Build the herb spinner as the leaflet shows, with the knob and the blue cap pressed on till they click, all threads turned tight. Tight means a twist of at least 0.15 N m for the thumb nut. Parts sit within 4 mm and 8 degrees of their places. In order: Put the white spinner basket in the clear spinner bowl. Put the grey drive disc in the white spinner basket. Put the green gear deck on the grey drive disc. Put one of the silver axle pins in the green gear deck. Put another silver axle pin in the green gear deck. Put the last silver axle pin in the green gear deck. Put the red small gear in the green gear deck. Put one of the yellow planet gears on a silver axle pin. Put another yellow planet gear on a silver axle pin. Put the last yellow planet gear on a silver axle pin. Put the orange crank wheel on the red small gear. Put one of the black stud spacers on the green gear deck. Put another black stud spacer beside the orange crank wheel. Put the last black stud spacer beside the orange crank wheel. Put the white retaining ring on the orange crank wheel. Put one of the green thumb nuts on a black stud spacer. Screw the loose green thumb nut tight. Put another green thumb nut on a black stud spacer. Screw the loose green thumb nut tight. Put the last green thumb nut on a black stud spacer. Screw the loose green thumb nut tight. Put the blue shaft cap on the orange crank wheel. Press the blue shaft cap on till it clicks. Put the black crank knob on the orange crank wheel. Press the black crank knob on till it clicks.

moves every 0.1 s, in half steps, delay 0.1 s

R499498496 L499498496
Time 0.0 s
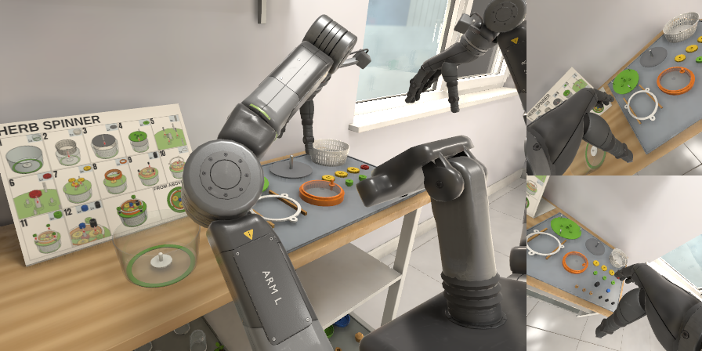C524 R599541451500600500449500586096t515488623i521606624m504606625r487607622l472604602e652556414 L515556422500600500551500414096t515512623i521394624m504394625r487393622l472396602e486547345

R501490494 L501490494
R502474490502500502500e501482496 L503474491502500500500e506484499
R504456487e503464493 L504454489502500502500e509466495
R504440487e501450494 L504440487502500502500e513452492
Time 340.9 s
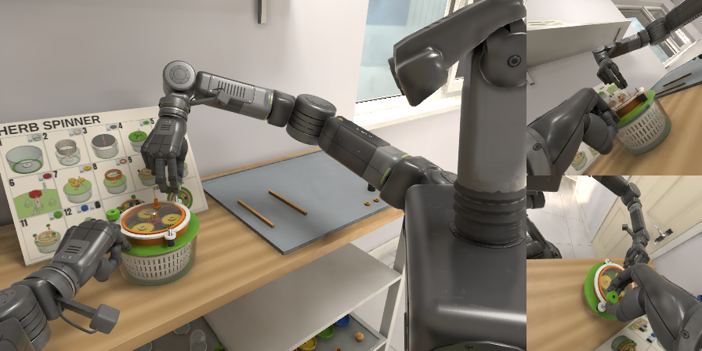C524 R454579411501600500485500401016t514530624i524561625m505562625r490543556l478542551e528550442 L439594376512564576490577437000t521456580i517449625m506456574r490460566l478461560e461569256

hold
hold
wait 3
R504498499
hold
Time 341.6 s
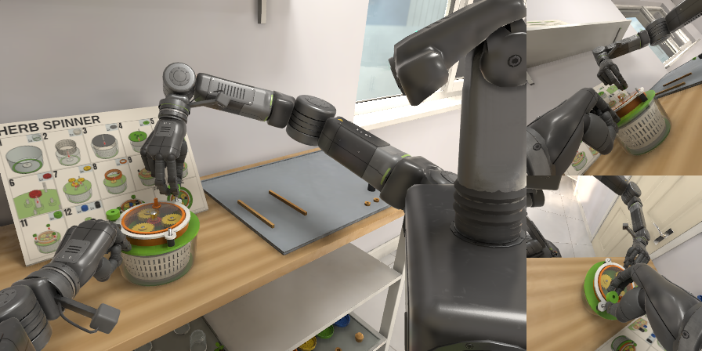C524 R454579411500600500485500401016t514530624i524561625m505562625r490543556l478542551e528550442 L439594376512564576490577437000t521456580i517449625m506456574r490460566l478461560e461569256

R504498499
hold
Li500501499
Li500501499
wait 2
Li500501499
Li500501499
Li500501499
Li500501499
Li500501499
Li500501499
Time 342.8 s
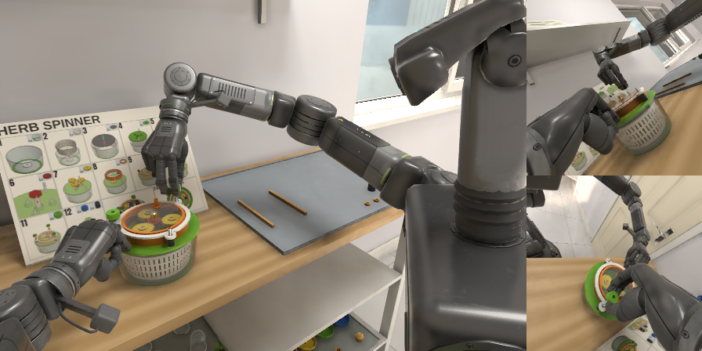C524 R454579411500600500485500401016t514530624i524561625m505562625r490543556l478542551e528550443 L439594376512564576490577437000t521456580i517449625m506456574r490460566l478461560e461569256

R502500502 Li500501499
R501502504 Li500501499
R501502508 Li500501499
R502502510 Li500501499
R502504510 Li500501499
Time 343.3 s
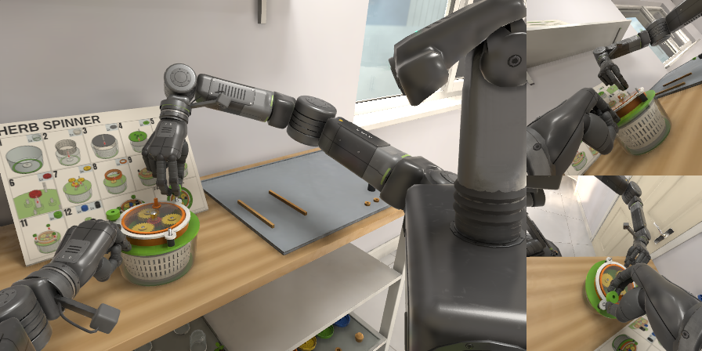C524 R454580412500600500485500401016t514530624i524561625m505562625r490543556l478542551e528551443 L439594376512564576490577437000t521456580i517449625m506456574r490460566l478461560e461569256

R501504508 Li500501499
R501504508 Li500501499
R501506506
R501508504
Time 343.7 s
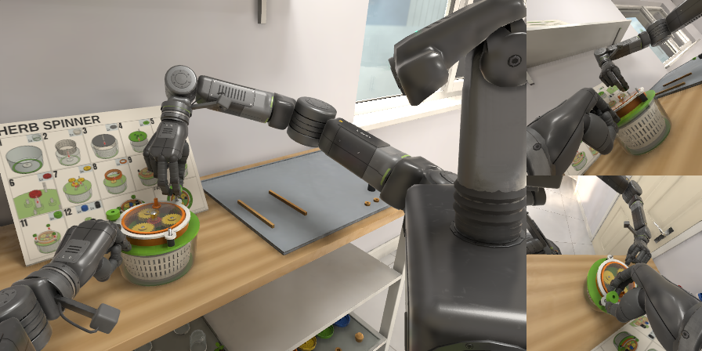C524 R454581414500600500485500401016t514530624i524561625m505562625r490543556l478542551e528551443 L439594376512564576490577437000t521456580i517449625m506456574r490460566l478461560e461569256

R500508500
R502510500
R502510500
R502510500
